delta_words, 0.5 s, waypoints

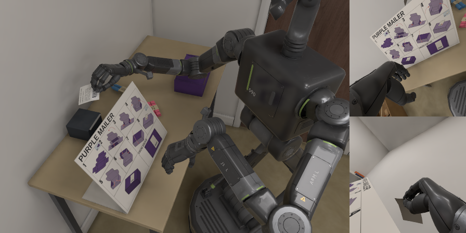R -284 702 828, -59 47 -66, -31 -88 -36, 0, tips 15 42 123, 21 53 125, 4 54 125, -12 52 121, -28 52 109. L 29 796 554, 14 99 0, 98 -14 -15, 47, tips 15 -16 124, 21 -78 126, 4 -77 125, -12 -79 122, -27 -80 109. Base. Camera 1769, 1 71 70, 100 -1 0

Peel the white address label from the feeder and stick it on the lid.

R right 36 up 89 near 109 ccw 10t502506498i499495498m500497498r499500500l500500500 L right 0 tipaway 0 close 1t499500500i500500500m500500500r500500500l500500499 B500500500
